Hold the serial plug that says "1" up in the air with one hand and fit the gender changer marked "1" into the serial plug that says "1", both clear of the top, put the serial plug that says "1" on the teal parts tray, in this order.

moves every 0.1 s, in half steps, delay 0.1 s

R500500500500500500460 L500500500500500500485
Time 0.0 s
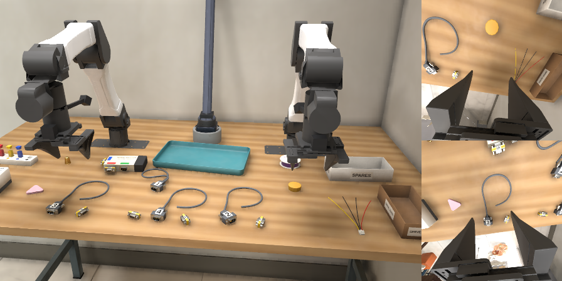C523 R412604468502600500599498489075 L557605453498600500599502490075

R527490506499504487460 L480502491492510504500
R570476514496508466460 L445504477479526513500
R607466510491510448482 L407520466475542519500
R629460498483512436500 L371542459474556521500
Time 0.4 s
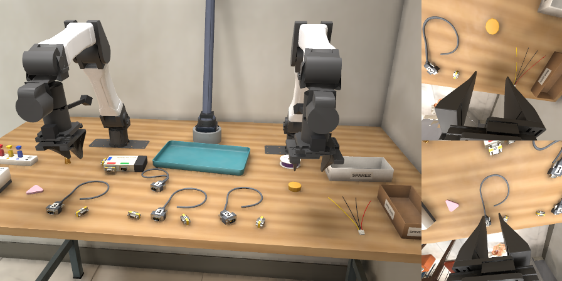C523 R416603469510600500599490487027 L554606452496600498599503484060

R642450490478512429500 L352546455474562524500
R648444482476512426500 L347546452472564524500
R648442482477512424500 L345544451470564526500
R648442482479512423500 L342536444466564525500
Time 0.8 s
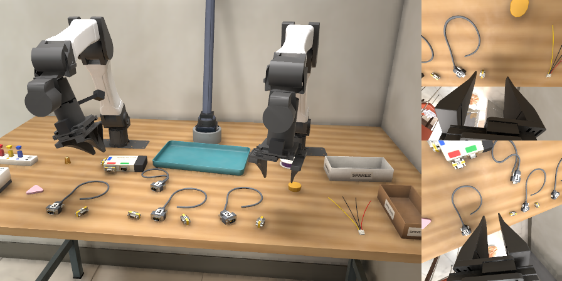C523 R434599469538592493591461484027 L532610447485598488589508455060

R647440483479512423500 L338530443466564525500
R645438482479512423500 L335528444466566525500
R640434481478510425500 L332524445466566525500
R635432483479508428500 L334522446466566525500
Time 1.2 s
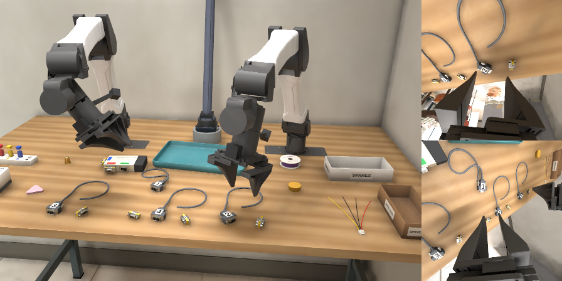C523 R452595469564576487573435482027 L511614443472594482572508431060

R627430484478506432500 L341522453469564525500
R616430489479504438500 L352526462471560521500
R599432497483502447500 L372528471478552519500
R581436502484500456500 L397530481483542515500
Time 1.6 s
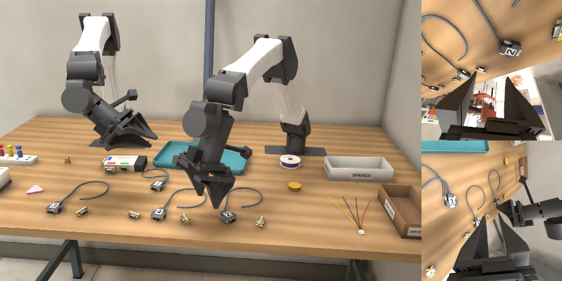C523 R468590468581556481554417484027 L491617439459589480550504414060

R558444503 L424524485488532511500
R537454503 L448516487
R522464503491498484500
hold
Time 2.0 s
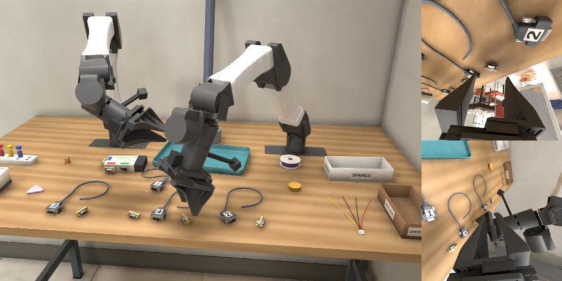C523 R474586468586546479544411486027 L484620438455587482540502409060

hold
hold
hold
hold
hold
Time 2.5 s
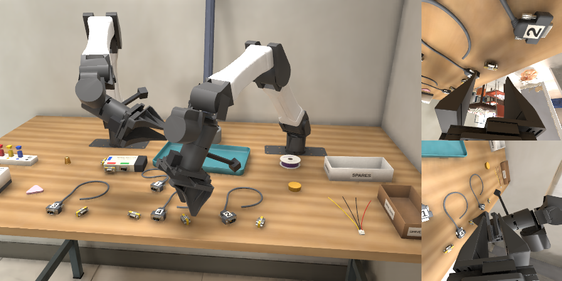C523 R475585467587545479543411487027 L484620438455587482540501408060

L478538497499506504500
L474568502503506502500
L472584505
L475594512507508500500
L480588515508508498500
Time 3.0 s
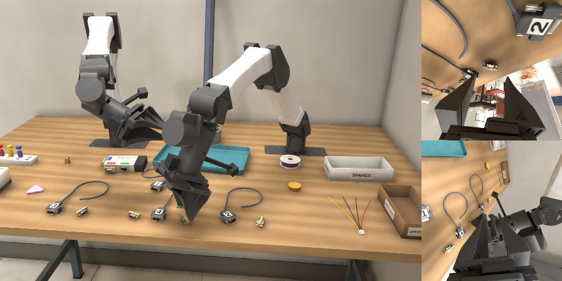C523 R475585467587545479543411487027 L482625437454587481539501408060

L481568511
hold
hold
L484544506
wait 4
L484544506503506502460
L484544506503506502460
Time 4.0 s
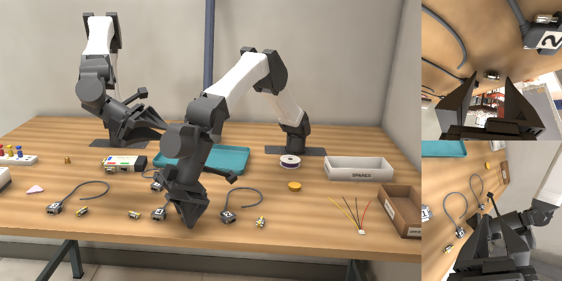C523 R475585468587545479543411487027 L482628438455588483539502408059

L484544509504506501460
L488544511507506500470
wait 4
R505486511496498495500 L489468517502508504500
R504486508 L490404522498512511500
